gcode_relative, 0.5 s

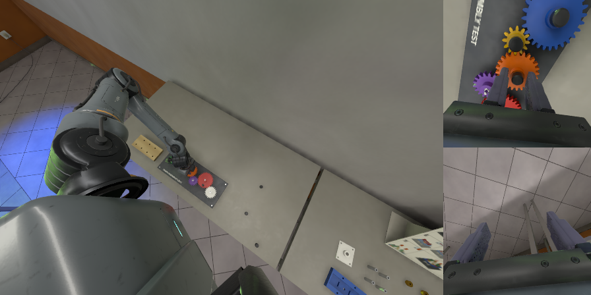R 20 -440 95, 0 0 -100, 0 100 0, 94. L 155 312 66, 0 0 -100, 85 52 0, 30. Base. Head 54 69. Camera 193 45 930, 21 29 -93, 81 -59 0

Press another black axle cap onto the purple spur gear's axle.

T2 G91 G1 X8.4 Y-9.2 Z20.8 A0.0 B0.0 C0.0 S30.8
